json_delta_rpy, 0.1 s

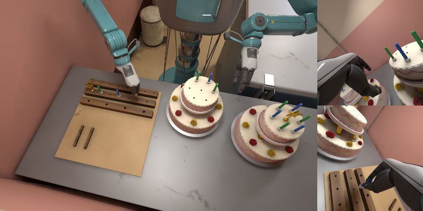R 542 -197 135, 1 0 -100, 81 59 0, 0, tips 15 38 125, 16 57 126, 7 44 70. L 494 209 235, 47 -3 -88, -88 -14 -46, 38, tips 15 -11 124, 15 -83 126, 6 -44 74. Base. Camera 948 3 842, -44 -10 -89, -22 98 0

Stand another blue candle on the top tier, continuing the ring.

{"right": {"position": {"x": 0.1, "y": 1.5, "z": 23.1}, "rotation": {"roll": -0.1, "pitch": 0.1, "yaw": 0.0}, "middle": {"middle_x": 0.0, "middle_y": 0.1, "middle_z": -1.3}}, "left": {"grip": 0.40}}
